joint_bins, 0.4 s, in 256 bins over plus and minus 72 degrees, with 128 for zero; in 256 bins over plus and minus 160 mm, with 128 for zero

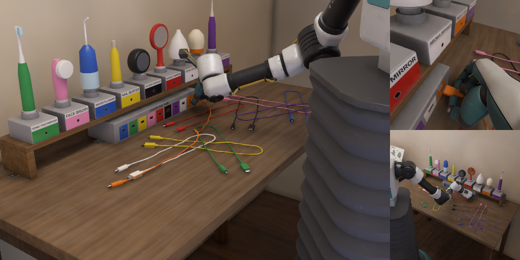R joints -3 40 66 -9 -67 140, 318 -691 25, 39 -32 -86, -58 -81 4, 5, tips 17 32 107, 18 60 109, 6 45 63, -10 44 56, -22 42 51. Torso joints 427. Base. Camera 446 792 533, -8 -92 -38, -100 9 -1

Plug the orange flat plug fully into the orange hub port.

132 127 123 127 130 126 0 128 128 128 128 128 128 128 128 128 128 128 128 128 128 128 128 128 128 128
